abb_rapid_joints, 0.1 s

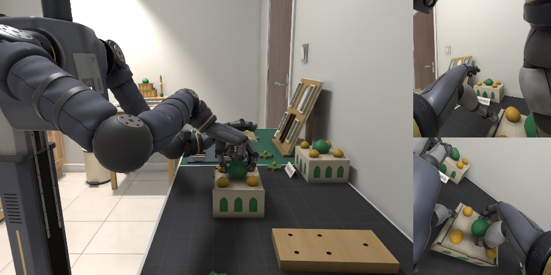R joints 61 24 -81 113 19 -91 81, 521 -24 102, 16 -1 -99, 99 0 16, 45, tips 14 16 124, 24 74 125, 6 77 125, -10 43 56, -22 41 51. L joints 19 21 -61 108 114 82 -65, 547 94 131, 90 -4 -44, -37 -59 -71, 96, tips 20 20 118, 21 -114 119, 4 -115 121, -13 -115 117, -29 -113 96. Torso joints 677. Base. Camera 532 -797 378, -12 96 -24, 99 11 -2
T_ROB_R: MoveAbsJ [61.5,24.4,-81.2,112.7,19.0,-91.0,81.4], vmax, fine, tool0;
T_ROB_R: g_MoveTo 45.1;
T_ROB_R: Set_thumb [14.1,15.8,124.1];
T_ROB_R: Set_index [23.6,74.5,125.3];
T_ROB_R: Set_middle [5.8,77.3,125.3];
T_ROB_R: Set_ring [-9.8,42.5,56.1];
T_ROB_R: Set_little [-21.9,41.5,51.0];
T_ROB_L: MoveAbsJ [19.4,20.6,-60.6,108.1,113.8,81.9,-65.1], vmax, fine, tool0;
T_ROB_L: g_MoveTo 96.0;
T_ROB_L: Set_thumb [20.1,19.8,118.0];
T_ROB_L: Set_index [20.8,-114.2,119.1];
T_ROB_L: Set_middle [4.3,-115.0,120.6];
T_ROB_L: Set_ring [-12.8,-114.7,116.7];
T_ROB_L: Set_little [-28.5,-112.6,96.4];
Set_torso [677.5];
Set_base [0.0,0.0,0.0];

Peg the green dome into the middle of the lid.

T_ROB_R: MoveAbsJ [61.4,24.4,-81.2,112.4,18.9,-90.8,81.3], vmax, fine, tool0;
T_ROB_R: g_MoveTo 30.5;
T_ROB_R: Set_thumb [16.0,36.5,120.2];
T_ROB_R: Set_index [22.6,64.5,123.3];
T_ROB_R: Set_middle [6.4,67.1,122.1];
T_ROB_R: Set_ring [-9.8,42.7,55.8];
T_ROB_R: Set_little [-21.2,40.6,51.8];
T_ROB_L: MoveAbsJ [19.3,21.0,-61.0,107.8,114.0,81.4,-65.3], vmax, fine, tool0;
T_ROB_L: Set_thumb [17.1,39.7,106.0];
T_ROB_L: Set_index [20.8,-114.9,118.6];
T_ROB_L: Set_middle [4.4,-115.0,120.6];
T_ROB_L: Set_little [-28.4,-112.5,96.2];
Set_base [-0.1,0.0,0.0];
